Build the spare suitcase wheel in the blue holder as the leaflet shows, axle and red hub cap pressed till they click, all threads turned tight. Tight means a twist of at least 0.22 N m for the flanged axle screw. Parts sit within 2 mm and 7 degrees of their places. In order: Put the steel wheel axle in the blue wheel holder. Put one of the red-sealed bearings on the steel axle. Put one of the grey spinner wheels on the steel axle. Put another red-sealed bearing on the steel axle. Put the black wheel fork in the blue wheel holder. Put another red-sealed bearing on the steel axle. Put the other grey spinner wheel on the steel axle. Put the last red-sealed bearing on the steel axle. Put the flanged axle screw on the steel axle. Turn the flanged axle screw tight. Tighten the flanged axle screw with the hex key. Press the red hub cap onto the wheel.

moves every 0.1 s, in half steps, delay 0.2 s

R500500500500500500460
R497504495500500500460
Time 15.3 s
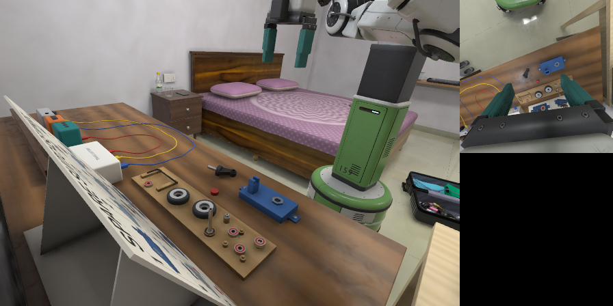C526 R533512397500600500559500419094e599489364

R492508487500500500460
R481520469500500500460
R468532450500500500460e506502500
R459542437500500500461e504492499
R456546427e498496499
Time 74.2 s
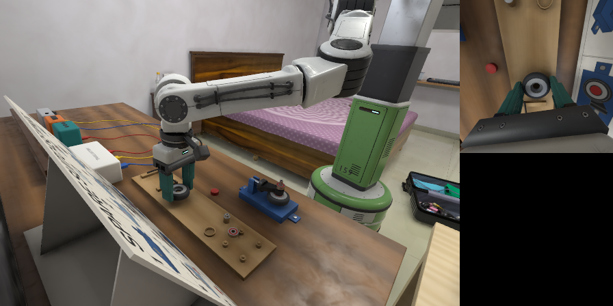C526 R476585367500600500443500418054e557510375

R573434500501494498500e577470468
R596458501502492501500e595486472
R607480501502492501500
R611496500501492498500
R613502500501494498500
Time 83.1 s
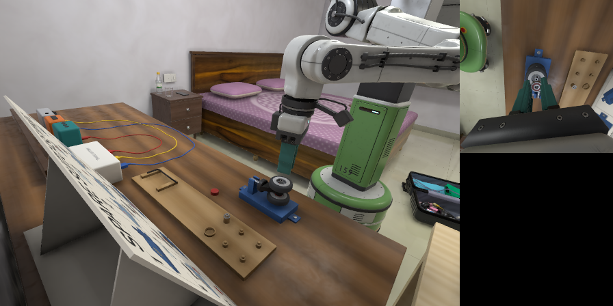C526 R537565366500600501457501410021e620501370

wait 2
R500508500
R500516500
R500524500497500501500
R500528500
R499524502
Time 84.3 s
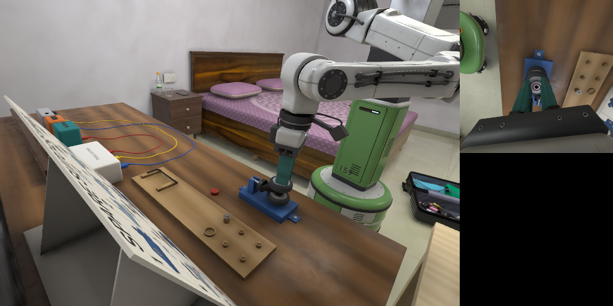C526 R537572366499600500457500410021e620505371

hold
R500500500500500500510
hold
hold
hold
hold
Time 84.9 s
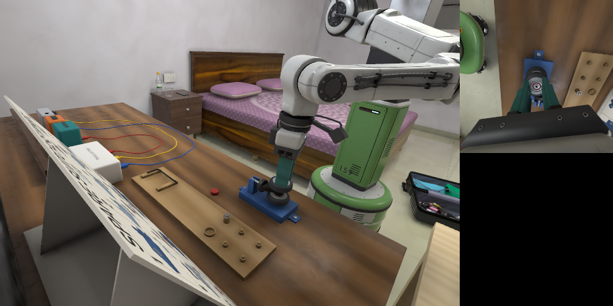C526 R537573366499600500457500410029e620505372

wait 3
R498488499
R492478498
R471474485
R448478471
R426488462e426484476
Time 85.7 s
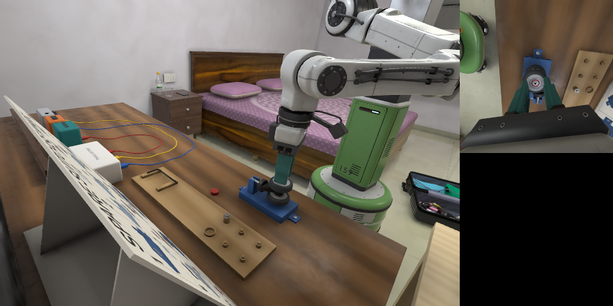C526 R536570366499600500457500410031e619504371

R417500457
R412512453
R416522454
R432536464498500499500
R450548473
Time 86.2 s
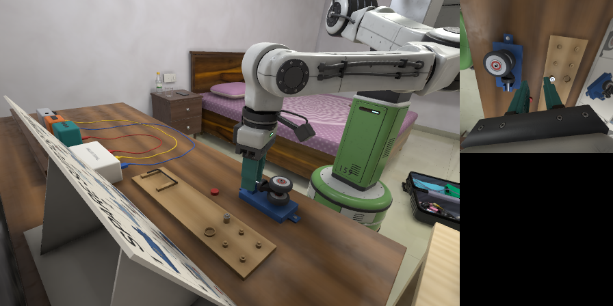C526 R513571353500600501457500410031e594503366

R471544485
R489532494
R499516497
hold
hold
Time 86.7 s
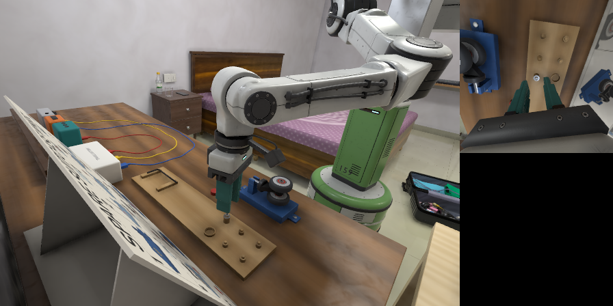C526 R506580350500600500457500410031e585507367

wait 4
R500506500
R499514502
R499522502
R500524500e497506503
R500522500
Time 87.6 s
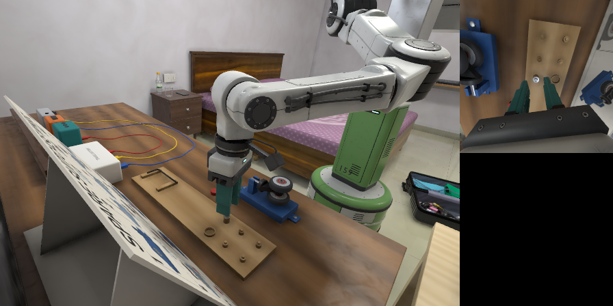C526 R506582350500600500457500410031e585509368

R500514500
R502508501
R500502500
hold
R500500500500500500469
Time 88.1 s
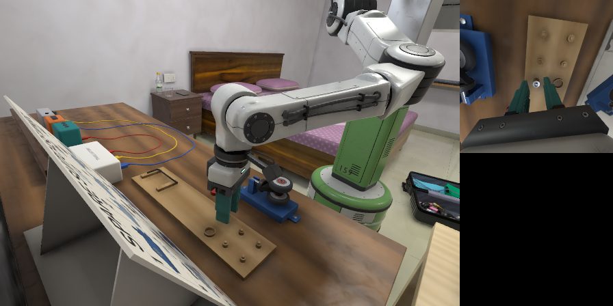C526 R506586350500600500457500410031e585510368

hold
hold
hold
hold
hold
hold
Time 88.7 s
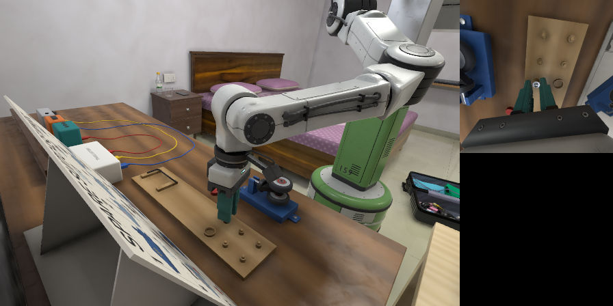C526 R506587350500600500457500410013e585510368

hold
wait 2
R499486502
R501468503
R506442502500496500500
R515422507500492500500
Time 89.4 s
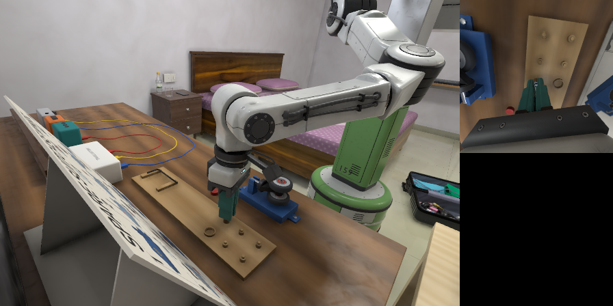C526 R506586350500600500457500410007e585510368

R536418520502488501500e546460487
R559430533503484499500e568466492
R580456545501480498500e585486502
R590480552501478498500e593498511
R590496552500480500500e591504517
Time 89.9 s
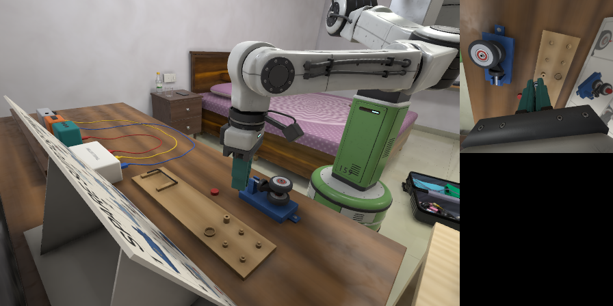C526 R513567353499600500465499406007e595501366

R582502545502484501500
R561504534503488499500
R537502522503492499500
R515502511
hold
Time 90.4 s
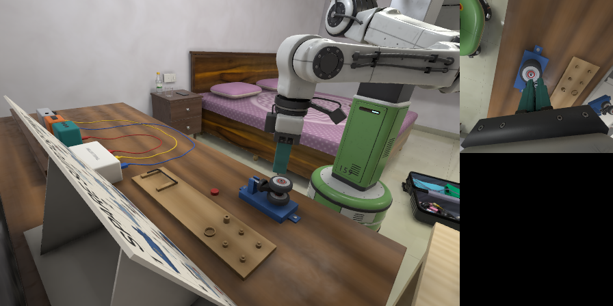C526 R534565365499600499480499402007e617502370

hold
R502500501
hold
R500500500
hold
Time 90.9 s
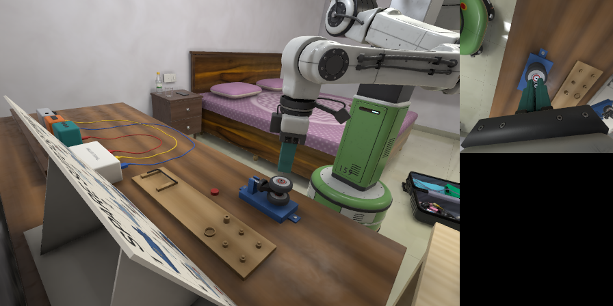C526 R537565367500600500482500402007e619503371

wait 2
R500510500
R500520500
R500524500
R500520500
R500514500
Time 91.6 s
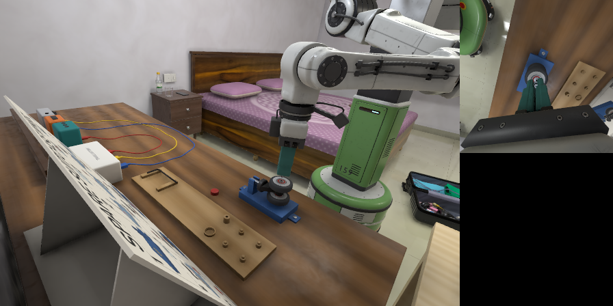C526 R536568367500600500482500402007e619504371

R500510500
R500506500
hold
hold
R500504500500522500500
R500504500500548500500e497484495
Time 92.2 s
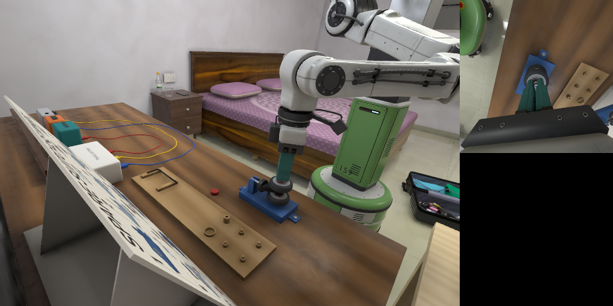C526 R536571367500600500482500402007e619506372

R500504500500574500500
R500504500498590499500
R499504502498598499500
R499504502500602500500e496474492
R499504502500602500500
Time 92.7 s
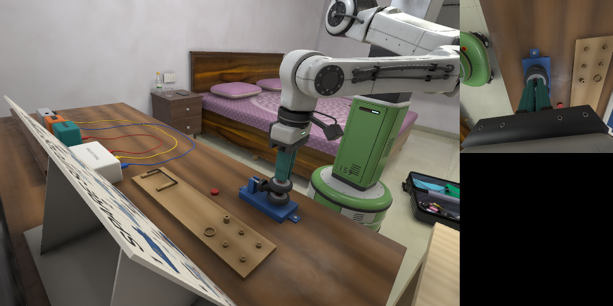C526 R536571367500600500431500428007e619502370

R500504500500602500500
R499504502500602500500
R501504503500600500500e494478494
R501504503500600500500
R501504503501602498500
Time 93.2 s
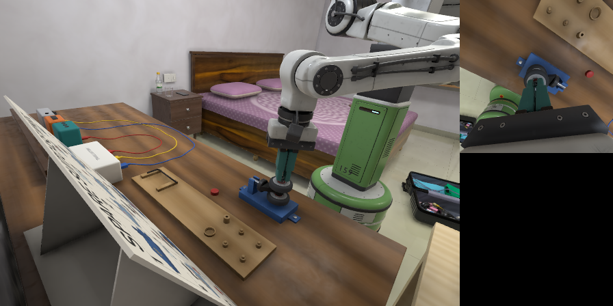C526 R536571367500600500401500513007e618496369

R502504501501602498500e496498499
R502504501500598500500e501508503
R502502501500582500500
R502502501500562500515
R502502501501536498500
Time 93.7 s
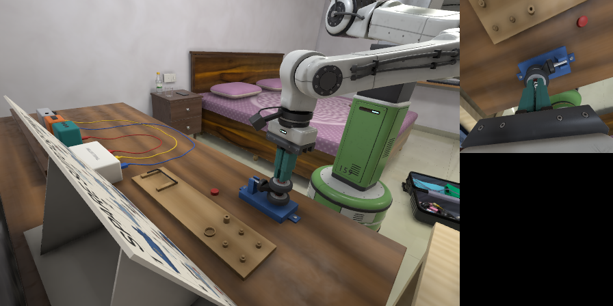C526 R536571367499600500448500586007e617493368

hold
hold
hold
hold
R499500502
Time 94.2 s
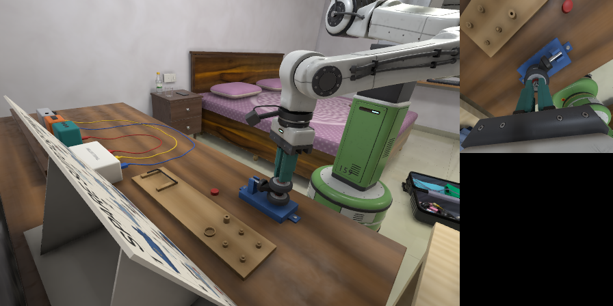C526 R536571367500600500468500595017e617492368

hold
R500500500500496500500
R500500500500476500500
R500500500500452500500
R500500500500426500500
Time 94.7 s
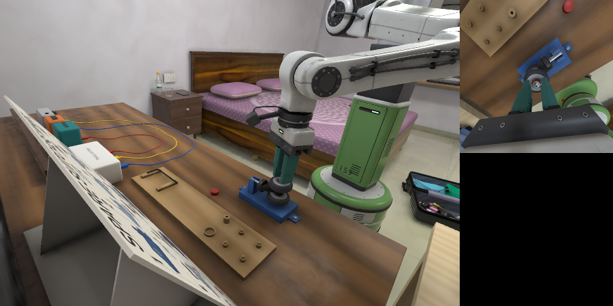C526 R536571367500600500461500592022e617493368

R500498500500406500500
R500498500500396500500
R500500500498394499500
R500500500498396499500e504520506
R499500502500396500500
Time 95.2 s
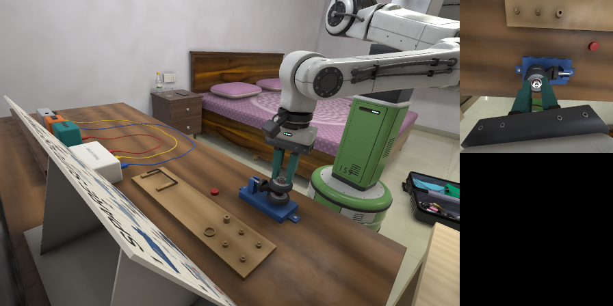C526 R536571367500600500405500532022e618499369

R499500502499394502500
R500500500500394500500
R500500500500396500500e502522507
R500500500500396500500
R500500500500396500500
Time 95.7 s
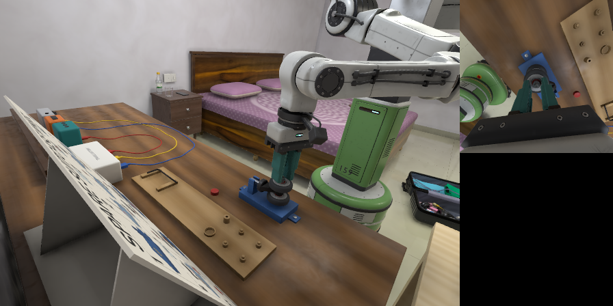C526 R536571367500600500415500448022e619505371

R500500500500394500500
R500500500500394500500
R500500500500396500500e496530511
R500500500500396500500
R500500500500396500500
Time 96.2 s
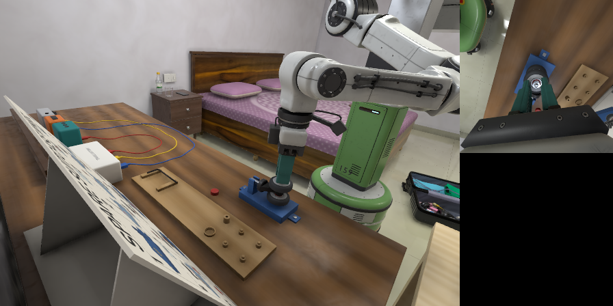C526 R536572367499600500496500400022e619514374

R500500500500394500500
R500500500500394500500e493532515
R499500502500396500500e497508503
R500498500500396500500e500498500
R500498500500396500500e501496498
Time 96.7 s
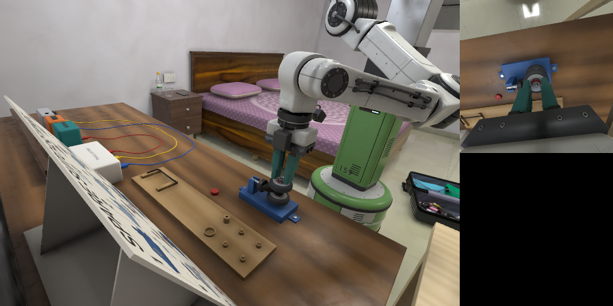C526 R536572367500600500586500448022e618523378

R500500500500394500500e499504502
R500500500500394500500e500500500
R500500500500396500500e499504502
R499500502500396500500e502500501
R499500502499396502500e501504503
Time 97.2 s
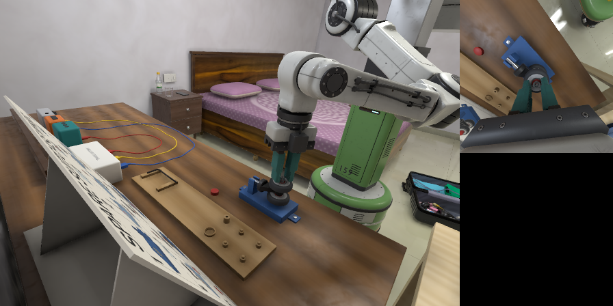C526 R536572366500600500594500533022e618523378

R500500500499394502500e502500501
R500500500502398501500e498512506
R500498500502414501500
R500500500500436500500
R502500501498464499500
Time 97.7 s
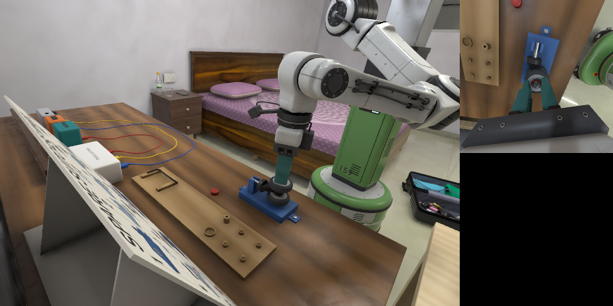C526 R536572367500600500528500596022e617524379

Re500498500
hold
hold
R500500500500500500478
hold
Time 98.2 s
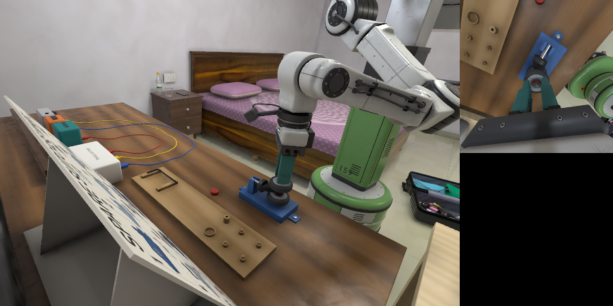C526 R536572367500600500506500600022e617527381

hold
hold
hold
hold
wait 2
R500498500500504500500
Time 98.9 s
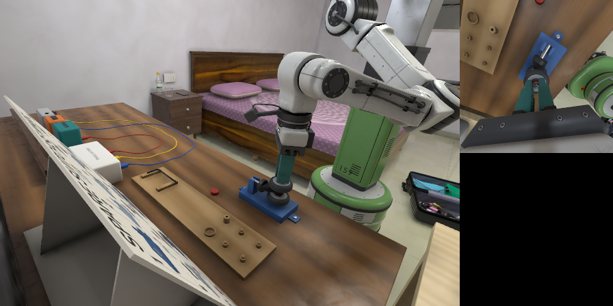C526 R536572367500600500506500600014e617527381

R500498500500524500500
R500498500500550500500
R500498500500576500500e507470483
R500498500500594500500
R500498500500602500500e506460481
R500498500500604500500
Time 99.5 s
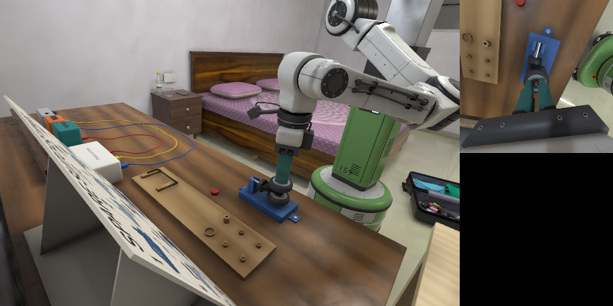C526 R536572367500600500539500592014e618523379

R500500500500604500500
R500500500500604500500e501462484
R500500500501604498500
R500500500501604498500
R500500500500604500500e498468487
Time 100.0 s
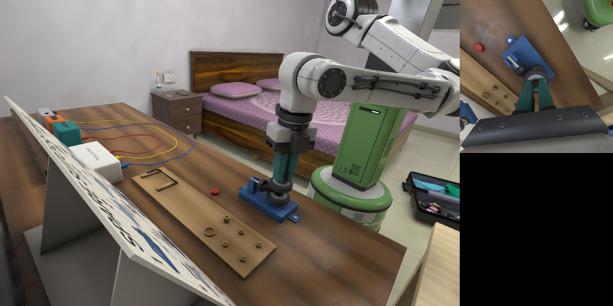C526 R536572367500600500598501521014e619514375

R500500500500604500500
R500500500500604500500
R500500500500604500500e495470490
R500500500500604500500
R500500500498604499500
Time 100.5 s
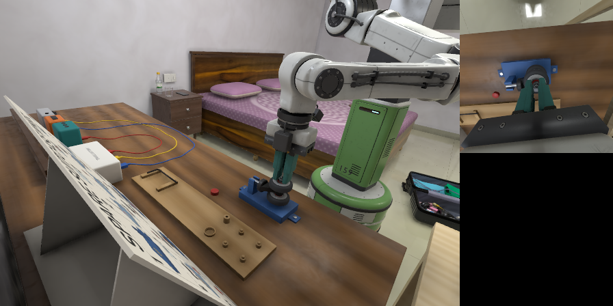C526 R536572367500600500573500431014e619506371

R500500500498604499500e494474492
R500500500500604500500
R500500500500604500500e496472492
R500500500500604500500
R500500500500606500500
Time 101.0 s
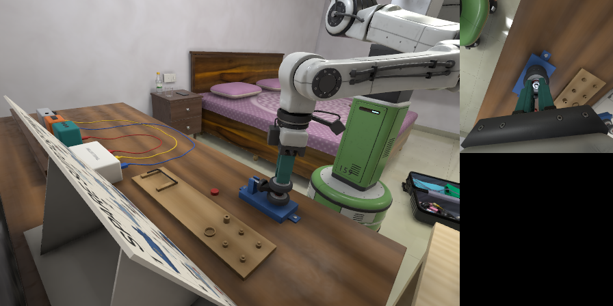C526 R536572367500600500475500403014e617497369

R500500500500606500500
R500500500500604500500e502502501
R500500500500604500500
R500500500499604502500
R500500500499604502500
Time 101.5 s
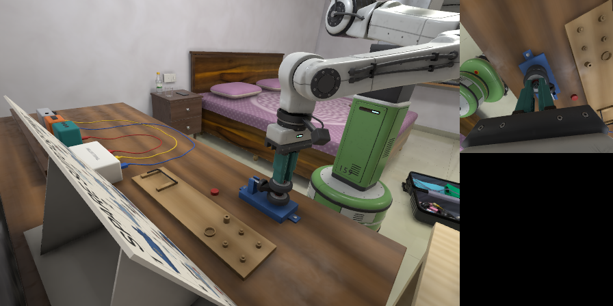C526 R536572367500600500410500457014e617494368

R500500500500604500500e503512503
R500500500500604500500
R500500500500604500500
R500500500500602500500
R500500500500586500500e500500500
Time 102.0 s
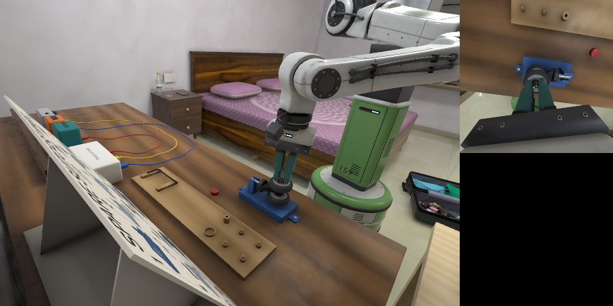C526 R536572367500600500414500550014e617495368

R500498500500564500510
R500498500500534500508
hold
hold
R500500500500500500500
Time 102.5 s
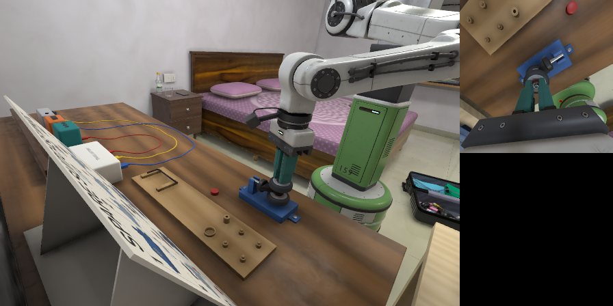C526 R536572367500600500464500593014e616493368

hold
R499500502500496500500
R499498502500476500500
R500498500500452500500
R500500500500426500500
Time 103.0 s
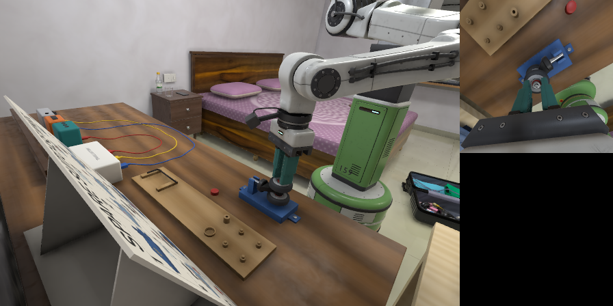C526 R536572367500600500463500593022e616493368

R500500500500406500500
R500500500499396502500
R502500501500394500500e504520506
R500500500500396500500
R500498500498396499500
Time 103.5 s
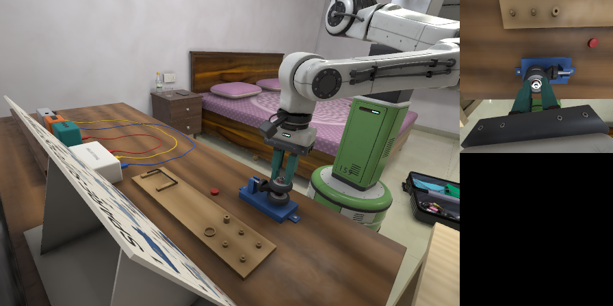C526 R536572367500600500412500547022e618499369

R500498500500394500500
R500500500500394500500e501526509
R500500500500396500500
R499500502500396500500
R500500500500394500500
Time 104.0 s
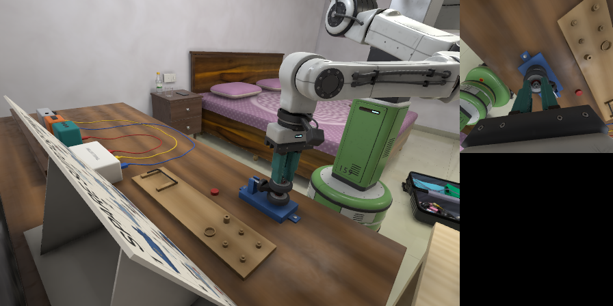C526 R536572367500600500417500445022e619507372

R500500500500394500500e499528510
R500500500500396500500
R500500500500396500500
R500498500500396500500
R500498500500396500500e496532513
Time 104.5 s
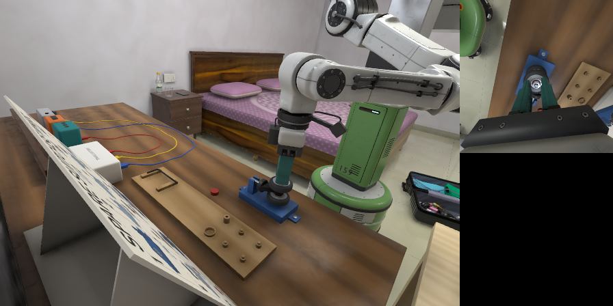C526 R536572367500600500489500401022e619514374

R500500500500394500500
R500500500500394500500e496528513
R499500502500396500500e498510506
R500500500500396500500e499504502
R500500500500396500500e500500500
